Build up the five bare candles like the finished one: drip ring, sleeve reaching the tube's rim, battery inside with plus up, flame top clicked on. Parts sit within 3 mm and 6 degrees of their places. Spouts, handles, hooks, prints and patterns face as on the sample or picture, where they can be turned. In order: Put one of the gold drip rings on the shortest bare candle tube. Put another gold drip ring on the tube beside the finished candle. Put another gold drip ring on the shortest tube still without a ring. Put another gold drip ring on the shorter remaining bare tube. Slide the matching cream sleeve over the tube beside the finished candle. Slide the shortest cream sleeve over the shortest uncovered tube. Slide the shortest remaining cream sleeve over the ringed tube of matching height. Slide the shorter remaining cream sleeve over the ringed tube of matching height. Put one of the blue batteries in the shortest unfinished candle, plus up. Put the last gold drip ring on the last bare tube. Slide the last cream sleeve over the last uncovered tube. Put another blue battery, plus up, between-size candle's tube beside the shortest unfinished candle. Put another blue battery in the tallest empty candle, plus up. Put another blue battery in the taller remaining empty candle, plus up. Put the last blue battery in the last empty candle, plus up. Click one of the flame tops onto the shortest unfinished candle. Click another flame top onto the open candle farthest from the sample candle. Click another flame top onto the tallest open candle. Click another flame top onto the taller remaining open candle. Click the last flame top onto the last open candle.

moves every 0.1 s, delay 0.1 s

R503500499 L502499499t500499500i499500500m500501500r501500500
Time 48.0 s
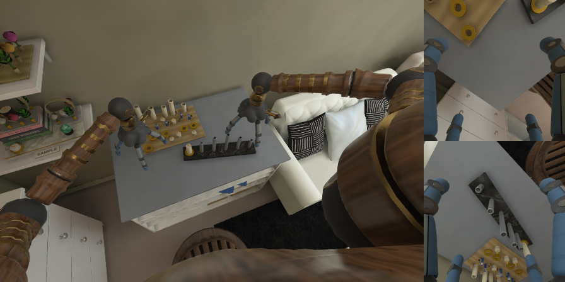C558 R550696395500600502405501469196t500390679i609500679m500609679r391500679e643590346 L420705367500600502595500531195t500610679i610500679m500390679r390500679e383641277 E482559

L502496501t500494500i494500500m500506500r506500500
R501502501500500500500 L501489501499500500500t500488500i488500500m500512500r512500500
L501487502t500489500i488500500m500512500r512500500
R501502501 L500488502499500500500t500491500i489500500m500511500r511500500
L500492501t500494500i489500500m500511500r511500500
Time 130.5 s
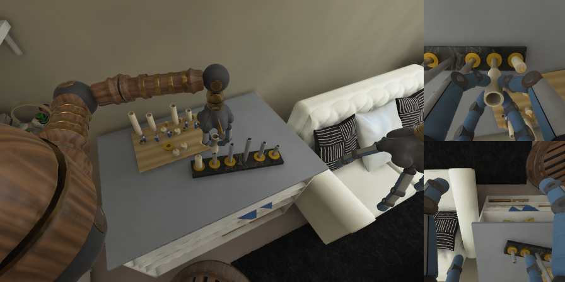C550 R627633327501600501407501538196t500390679i609500679m500609679r391500679e667552231 L500651377500600500443500418025t500522679i523500679m500477678r478500678e397590364 E522550

hold
L499500500
L499504499
L500509498
L500510499
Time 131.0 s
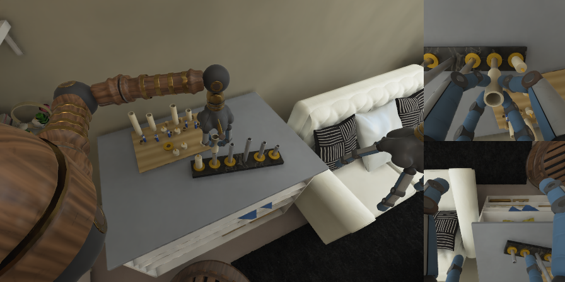C550 R627633327501600501407501538196t500390679i609500679m500609679r391500679e667552231 L500652377500600500442500418025t500522679i523500679m500477678r478500678e397590364 E522550

L499509499
L499512499
L499518500
L498528500
L498536499e501517495
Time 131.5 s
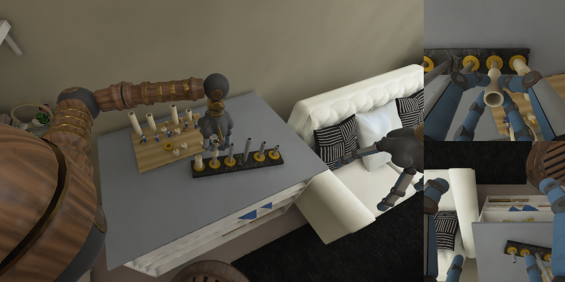C550 R627633327501600501407501538196t500390679i609500679m500609679r391500679e667552231 L500661377500600500442500418025t500522679i523500679m500477678r478500678e397597362 E522550

L499534499e501515496
L499527499t500491496i486502493m500513494r512501494e502514496
L499518499t500497499i495500498m500504498r504500498e502510497
L499510499t500501500i501500500m500499500r499500500e502505499
L499504499i501500500m500498500
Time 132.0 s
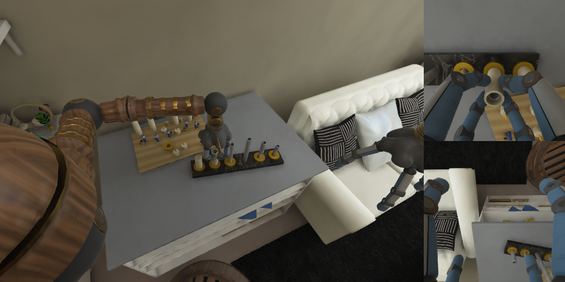C550 R627633327501600501407501538196t500390679i609500679m500609679r391500679e667552231 L500677377500600500442499418027t500523679i523500679m500477678r477500679e397603360 E522550

Lt500501500i502500500m500498500r499500500
Lt500502500i502500500m500498500r498500500
Lt500506499i506500499m500495499r494500499
Lt500508499i506500499m500494500r493500500
Lt500505499m500496500r495500500
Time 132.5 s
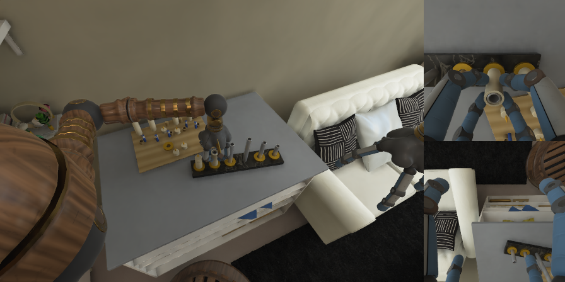C550 R627633327501600501407501538196t500390679i609500679m500609679r391500679e667552231 L500677377500600500442500418035t500527679i527500679m500472678r473500678e397603360 E522550

Lt500502500
L499500500
hold
hold
hold
L499490499t500502500i502500500m500498500r498500500
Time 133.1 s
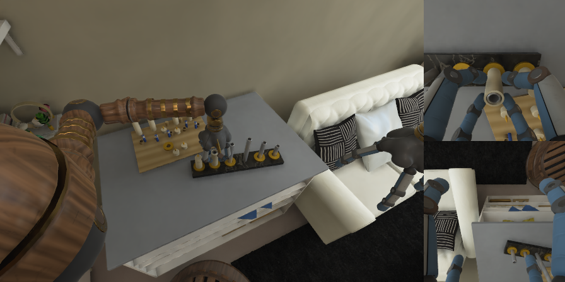C550 R627633327501600501407501538196t500390679i609500679m500609679r391500679e667552231 L500677377500600500442500418042t500531679i531500678m500470678r469500679e397603360 E522550

L499479500
L496469505
L493465513e498478506
L487473527
L482486539
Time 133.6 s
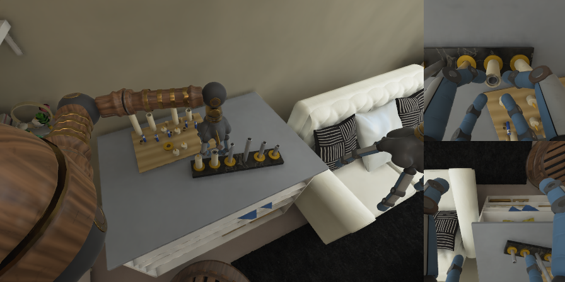C550 R627633327501600501407501538196t500390679i609500679m500609679r391500679e667552231 L498665380500600500442500419045t500533679i533500678m500468678r468500679e395597361 E522550

L479496544
L478501545
L478503545e499495501
L479504544e502494503
L480505544e504496503
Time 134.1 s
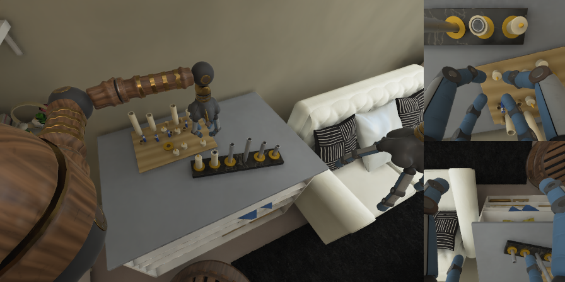C550 R627633327501600501407501538196t500390679i609500679m500609679r391500679e667552230 L488663404500600499442499419046t500533679i533500678m500468678r467500679e393592361 E522550

L480505544e507497504
L479505544e509498505
L479505544e511498506
L480505544e515498508
L480506544e518498509
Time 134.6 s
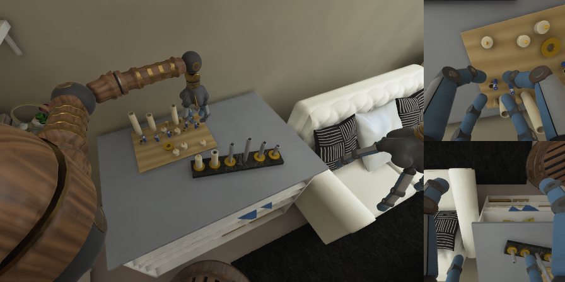C550 R627633327501600501407501538196t500390679i609500679m500609679r391500679e667552230 L476666430500600499442499419046t500533679i533500678m500468678r467500679e396590363 E522550

L480507544e522499510
L481508542e524498510
L483510536
L486511529
L492510518
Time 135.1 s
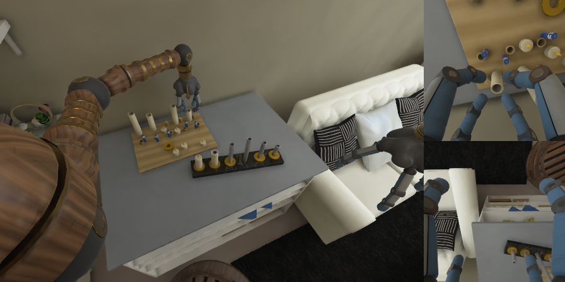C550 R627633327501600501407501538196t500390679i609500679m500609679r391500679e667551230 L465671455500600498442499419046t500533679i533500678m500468678r467500679e409589368 E522550

L496509508
L498505502
hold
hold
hold
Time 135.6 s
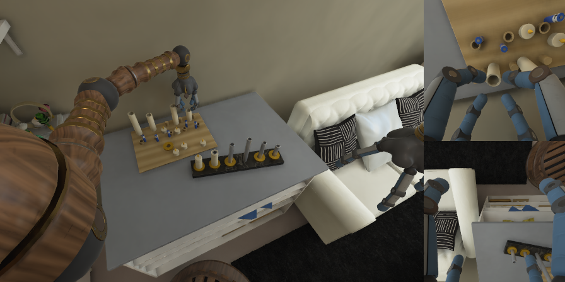C550 R627633327501600501407501538196t500390679i609500679m500609679r391500679e667551230 L463674459500600499442500418046t500533679i533500678m500468678r467500679e411590369 E522550

hold
L501500499
hold
hold
hold
L500506498
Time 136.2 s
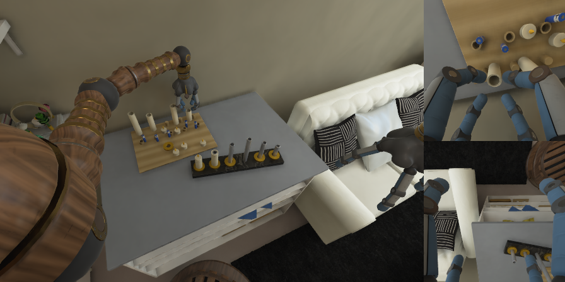C550 R627633327501600501407501538196t500390679i609500679m500609679r391500679e667552230 L463675459500600500442500418046t500533679i533500678m500468678r467500679e411590369 E522550

L500515498
L500520498
L499519499t500498500i498500500m500502500r502500500
L499514499t500496500i496500500m500504500r505500500
L500509498t500496500
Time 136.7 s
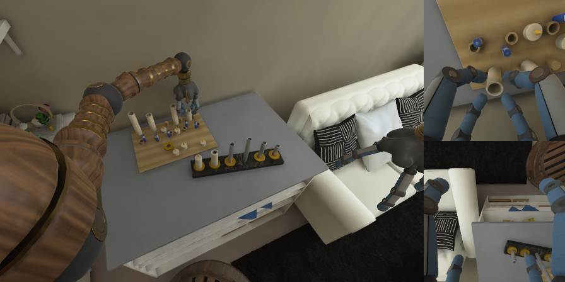C550 R627633327501600501407501538196t500390679i609500679m500609679r391500679e667552230 L463684459500600499442500418044t500532679i532500679m500468678r468500679e413596368 E522550

Lt500496500i496500500m500504500r505500500
L499500499t500496500i496500500m500504500r505500500
Lt500496500i496500500m500504500r505500500
Lt500496500i496500500m500504500r505500500
Lt500496500i495500500m500504500r505500500
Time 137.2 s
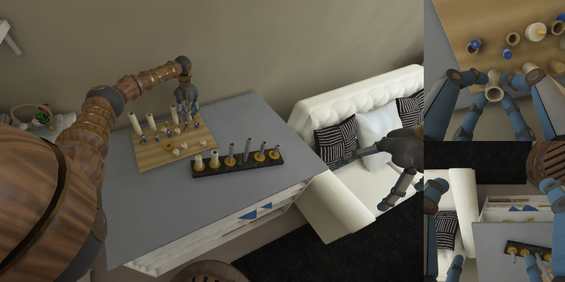C550 R627633327501600501407501538196t500390679i609500679m500609679r391500679e667552230 L463685459500600500442500418032t500525679i526500679m500474678r475500679e414596368 E522550

Lt500496500i495500500m500504500r505500500
Lt500499500i499500500m500501500r501500500
Lt500496498i493500497m500506497r508500496
L500498499t500491495i487500493m500513493r514500492
L500491499t500488493i482500490m500517490r519500489e504493503
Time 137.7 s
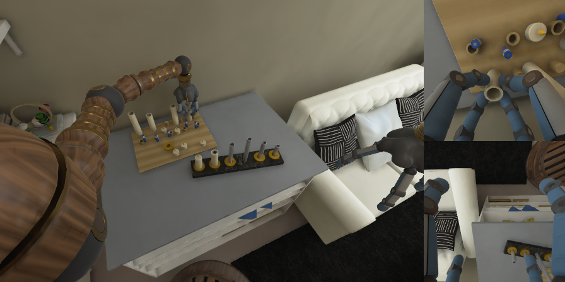C550 R627633327501600501407501538196t500390679i609500679m500609679r391500679e667552230 L463685459500600500442500418026t500523679i524500679m500477678r478500679e414596368 E522550

L500481498r518500490
L505469495
L513463490m500515492r517501491
L526467483e501486503
L537476476e506490504
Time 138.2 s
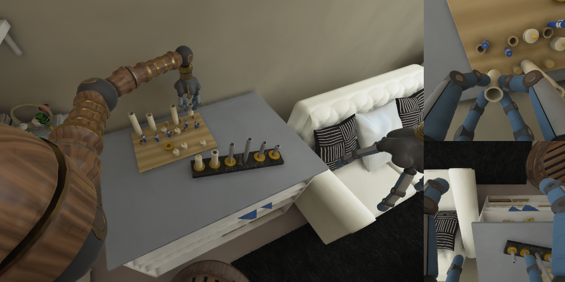C550 R627633327501600501407501538196t500390679i609500679m500609679r391500679e667552230 L468671456500600500442500418025t500522678i523500678m500478678r479500678e410590369 E522550

L542484473e511497504
L544489472e514500504
L544492471e517501505
L543493471e518500505
L543494471e520501505
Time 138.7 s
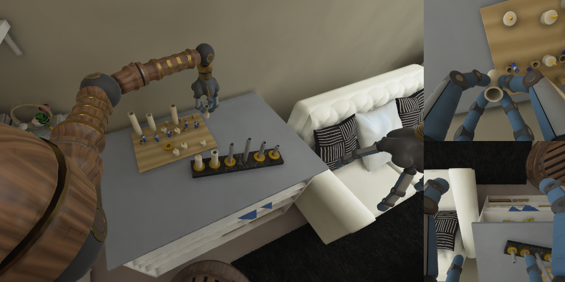C550 R627633327501600501407501538196t500390679i609500679m500609679r391500679e667552230 L491664441499600500442500418025t500522678i523500678m500478678r479500679e413588370 E522550

L544493471e524501506
L543493472e525500506
L543493472e528501506
L543494471e528501505
L543494471e531500505
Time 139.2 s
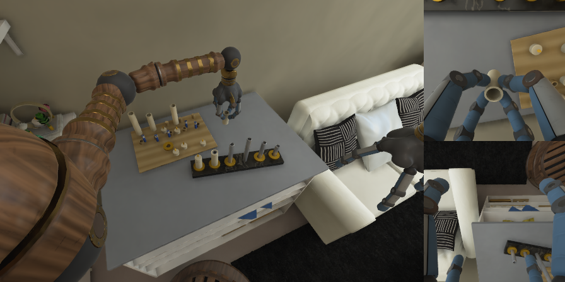C550 R626633327501600501407501538196t500390679i609500679m500609679r391500679e667551230 L519661424500600500442500418025t500522678i523500678m500478678r479500678e427587374 E522550

L543493472e532500504
L543493472e533499503
L543493471e534499502
L543493471e535499501
L542494472e537499500
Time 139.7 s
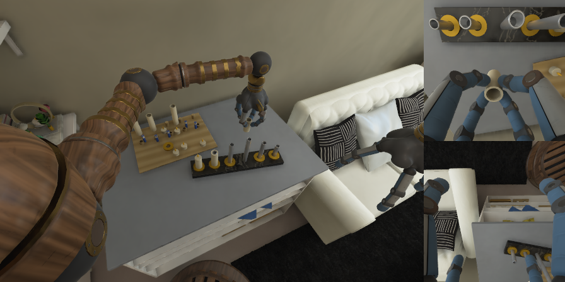C550 R626633327501600501407501538196t500390679i609500679m500609679r391500679e667552230 L541658410500600500442500418025t500522678i523500678m500478678r479500678e440586375 E522550

L542493472e539498499
L542494472500500499500e538500497
L542496472e539499496
L537499475
L530502480
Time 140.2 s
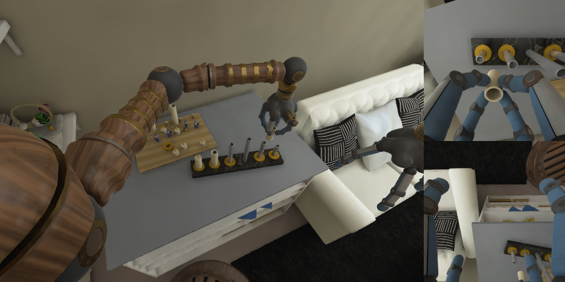C550 R626633327501600501407501538196t500390679i609500679m500609679r391500679e667551230 L565655394500600500442500418025t500522678i523500678m500478678r479500678e461585374 E522550

L519505487
L508507493
L502505497
hold
hold
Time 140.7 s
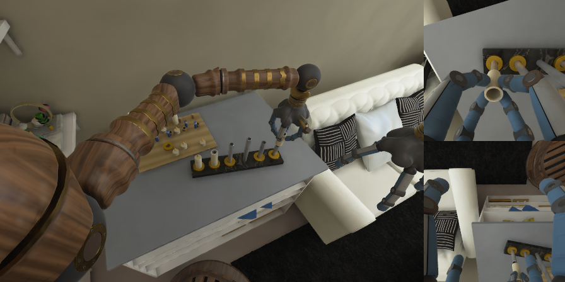C550 R626633327501600501407501538196t500390679i609500679m500609679r391500679e667551230 L573658390500600500442500418025t500522678i523500678m500478678r479500678e470587372 E522550

L498499499
L498500499
L498504499t500490495m499515493
L498508499
L498509500
L499508500
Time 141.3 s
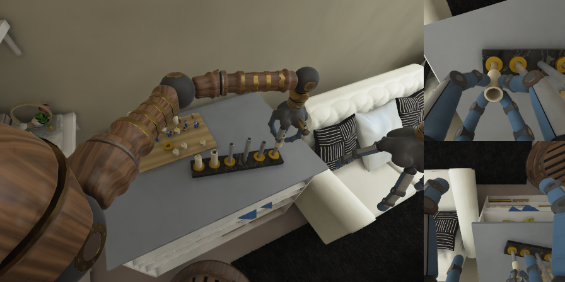C550 R626633327501600501407501538196t500390679i609500679m500609679r391500679e666551230 L573661390500600500442500418025t500522678i523500678m500478678r479500679e469589372 E522550

L499508499
L498512499e504504498
L498521500e505508497
L498528500e505513496
L499527499
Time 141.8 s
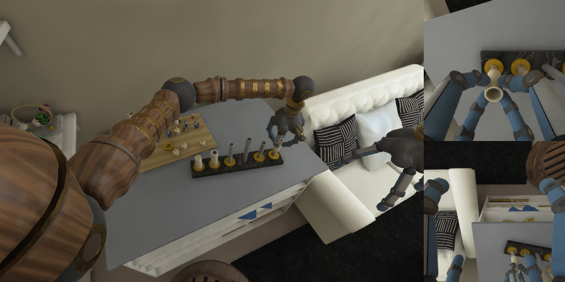C550 R626633327501600501407501538196t500390679i609500679m500609679r391500679e667551231 L573670390500600500442500418025t500522678i523500678m500478678r479500679e470591371 E522550

L499521500t500492496i487500493m499511494r513501493
L498514499t500497499i495500498m500504498r504500498
L498508499t500501500i501500500m500499500r499500500
Lt500501500i501500500m500499500r499500500
L499500499t500502500i502500500m500498500r499500500
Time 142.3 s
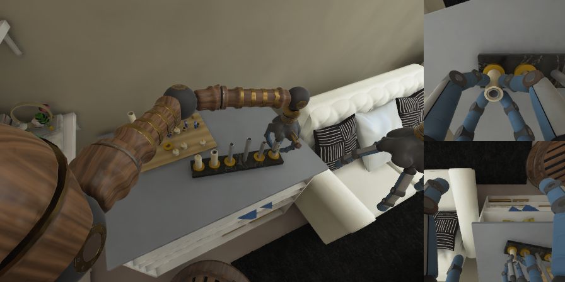C550 R626633327501600501407501538196t500390679i609500679m500609679r391500679e667551230 L573679390500600500442500418029t500524679i525500679m500476679r477500679e470597370 E522550

Lt500502500i502500500m500498500r498500500
Lt500506500i506500500m500494500r493500500
Lr492500500
Li504500500r494500500
L497499499t500502500
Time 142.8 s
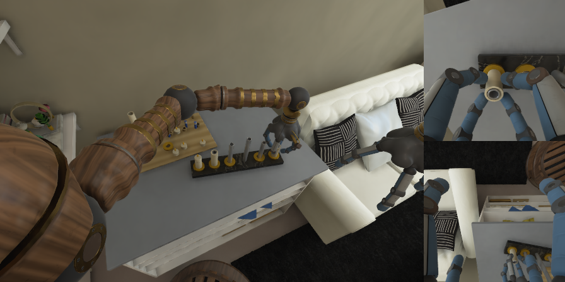C550 R626633327501600501407501538196t500390679i609500679m500609679r391500679e666551230 L573679390500600500442500418040t500530679i530500679m500471678r471500679e470597370 E522550

L497499500m500499500
hold
hold
hold
L498489499t500502500i502500500m500498500r498500500
L498477499
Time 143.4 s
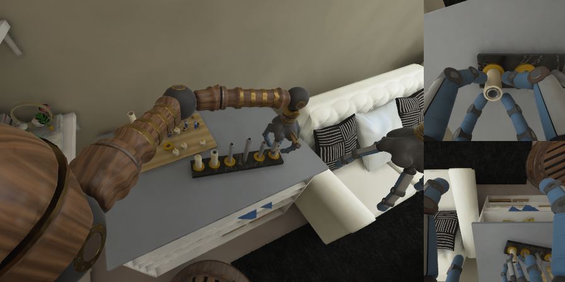C550 R626633327501600501407501538196t500390679i609500679m500609679r391500679e666551230 L573679390500600500442500418042t500531679i531500679m500469679r469500679e470597370 E522550

L498463499e502480505
L497454500
L489451502
L479455505
L466465510e474482508
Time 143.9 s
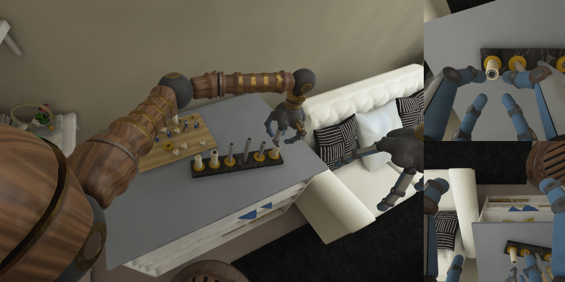C550 R626633327501600501407501538196t500390679i609500679m500609679r391500679e666551231 L569657391501600500442501418046t500533679i533500679m500468679r467500679e464586374 E522550

L456477513
L450489515
L448498515e459501502
L449502514
L449503514
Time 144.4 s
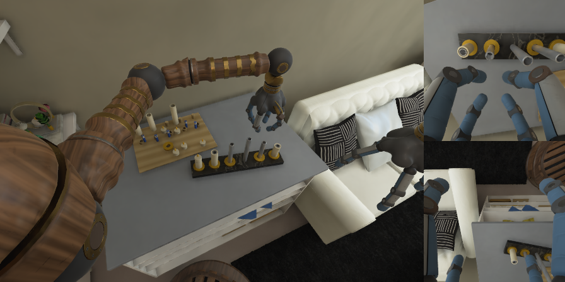C550 R626633327501600501407501538196t500390679i609500679m500609679r391500679e667551230 L545649399501600500442501418046t500533679i533500679m500467679r467500679e439583376 E522550

L449504514e461503496
L449503515e463500495
L449503515e463502493
L449504515e463503491
L449503515e465502490
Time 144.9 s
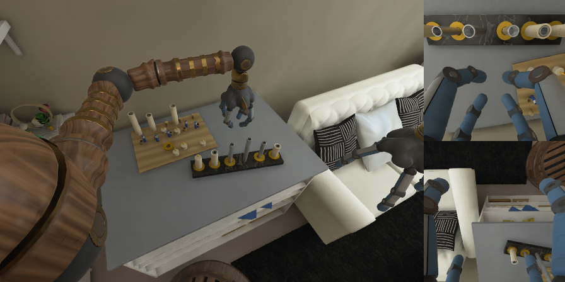C550 R626633327501600501407501538196t500390679i609500679m500609679r391500679e667552230 L520651406501600500442500418046t500533679i533500679m500467679r467500679e420585373 E522550

L449503515e466501489
L449503514
L449503514
L449503514e472501487
L449504515e473497487
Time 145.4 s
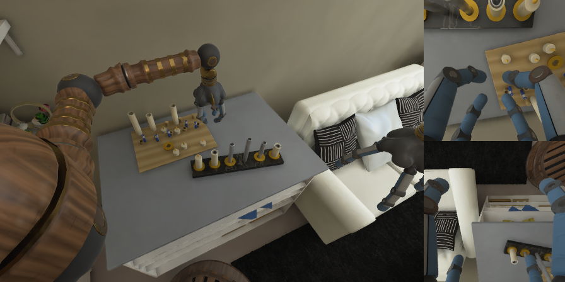C550 R627633327501600501407501538196t500390679i609500679m500609679r391500679e667552230 L489653416501600500442500418046t500533679i533500679m500467679r467500679e395586364 E522550

L450504515
L450503514
L450502514
L450503514e480498487
L450504514e482496488
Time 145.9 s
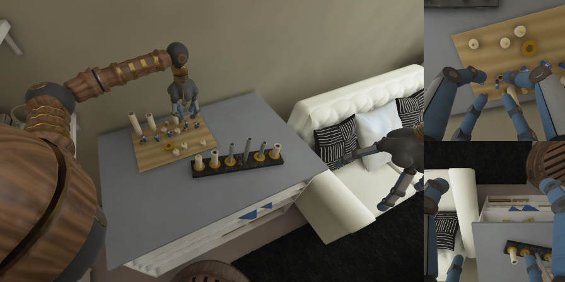C550 R627633327501600501407501538196t500390679i609500679m500609679r391500679e667552230 L464655424501600500442500418046t500533679i533500679m500467679r467500679e383587356 E522550

L450503515e484498488
L450502514e486499489
L450503514e488500490
L450504514e490499492
L452506514e492500493
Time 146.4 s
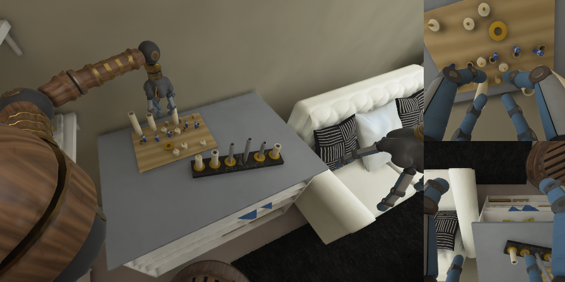C550 R627633327501600501407501538196t500390679i609500679m500609679r391500679e667552230 L433658433501600499442500418046t500533679i533500679m500467679r467500679e371585347 E522550

L458508512e495502495
L466510509e498504497
L479510505
L489509502
L496505500
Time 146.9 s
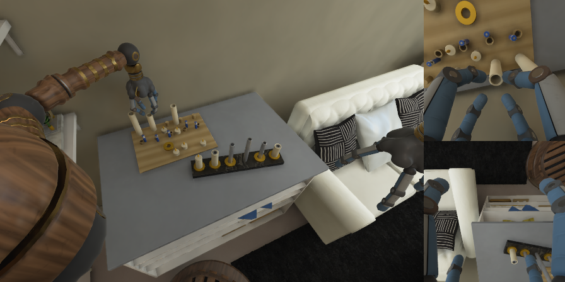C550 R627633327501600501407501538196t500390679i609500679m500609679r391500679e668552230 L415663439501600499442500419046t500533679i533500679m500467679r467500679e369587345 E522550

hold
hold
hold
hold
hold
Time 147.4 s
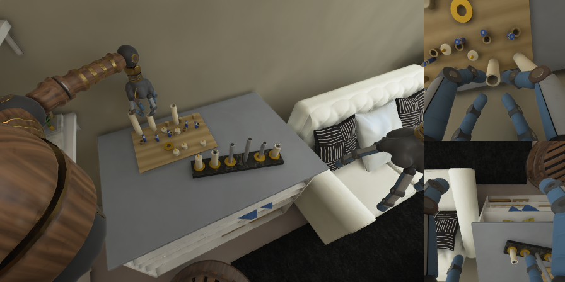C550 R627633327501600501407501538196t500390679i609500679m500609679r391500679e668552231 L414665439500600500442500418046t500533679i533500679m500467679r467500679e369588344 E522550

L501499498
L502499498
hold
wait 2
L501506499
L502515499
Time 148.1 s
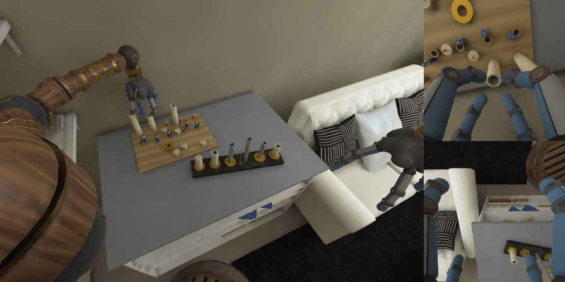C550 R627633327501600501407501538196t500390679i609500679m500609679r391500679e668552230 L414665439500600500442500418046t500533679i533500679m500467679r467500679e369588344 E522550

L501525499
L500530499e507514502
L501527499e506512501
L500520498t500498500i497500500m500502500r503500500e506510503
L501514498t500495500i495500500m500504500r505500500
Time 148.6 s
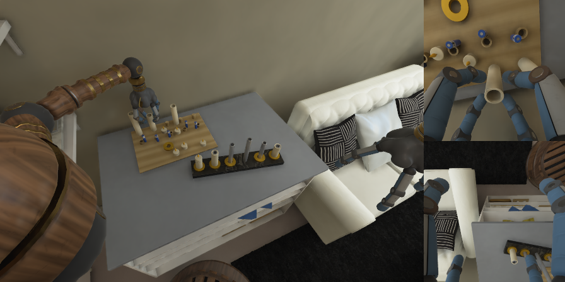C550 R627633327501600501407501538196t500390679i609500679m500609679r391500679e668552230 L414678439500600500442500418046t500533679i533500679m500467679r467500679e371594344 E522550

L500509499i495500500m500504500r506500500
Lt500495500i495500500m500505500r506500500
L500500499t500495500i494500500m500505500r506500500
Lt500495500i495500500m500505500r506500500
Lt500495500i494500500m500505500r506500500
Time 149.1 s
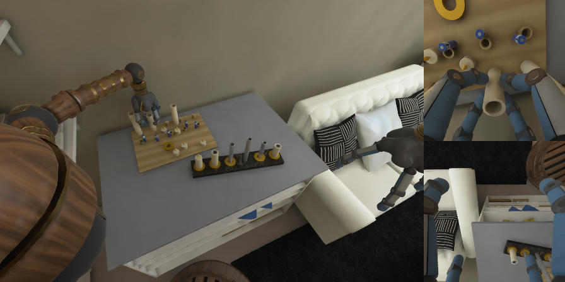C550 R627633327501600501407501538196t500390679i609500679m500609679r391500679e668552230 L414683439500600500442500418032t500525679i526500679m500474679r475500679e372597344 E522550

Lt500495500i497500499m500505500r506500499
Lt500501500i499500499m500502500r501500499
Lt500495497i491500495m500507496r509500495
Lt500491495i484500493m500513493r515500492
L500497499t500487493i480500490m500517490r520500489
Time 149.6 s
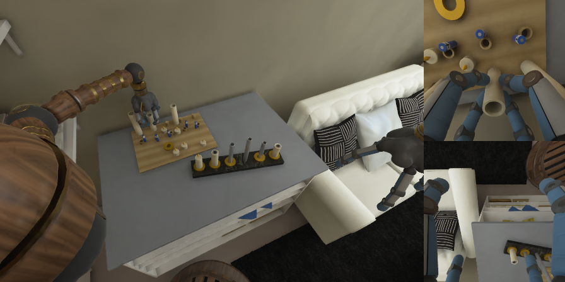C550 R627633327501600501407501538196t500390679i609500679m500609679r391500679e668552231 L414683439500600500442500418028t500524679i524500679m500477679r477500680e372597344 E522550

L500490499
L501480498
L504468497
L508459496r518501490e498480505
L519459492e500479506
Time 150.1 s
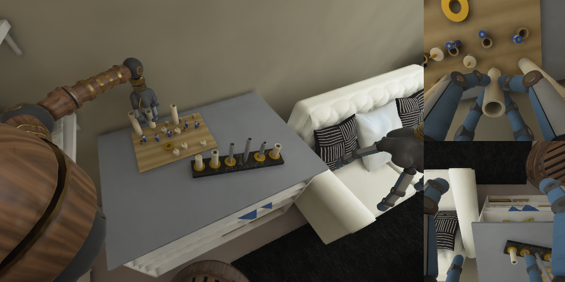C550 R627633327501600501407501538196t500390679i609500679m500609679r391500679e668552230 L416672438500600500442500418025t500522678i523500679m500478678r478500679e370591344 E522550

L531464487e504484508
L540472485e508489510
L545479483e511494512
L546484482e513496513
L546487482e515499513
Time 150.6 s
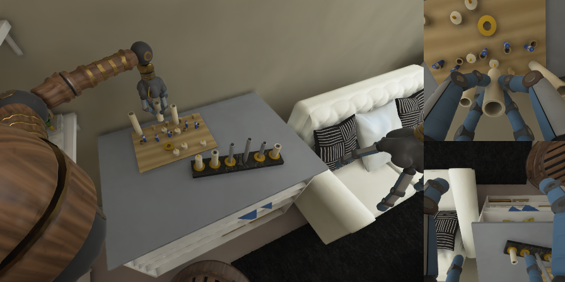C550 R627633327501600501407501538196t500390679i609500679m500609679r391500679e667552231 L435656431500600500442500418025t500522678i523500679m500478678r478500679e372584348 E522550

L547489481e518499515
L547490481e519497516
L548489482
L548489481
L547490481e526498518
